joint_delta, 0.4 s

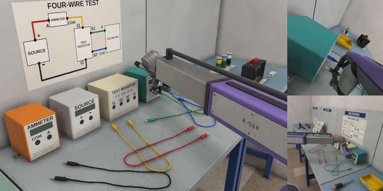R joints 47 90 269 -33 -70 79, 557 -670 51, 16 -7 -98, -44 -90 0, 0, tips 17 38 105, 19 56 104, 7 32 69, -8 28 64, -17 31 56. Torso joints 628. Base. Camera 304 426 532, 26 -88 -40, -96 -28 0

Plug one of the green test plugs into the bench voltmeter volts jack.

R496500511499499503500t503523479i505479483m500500501r500500499l501500501 B500500500
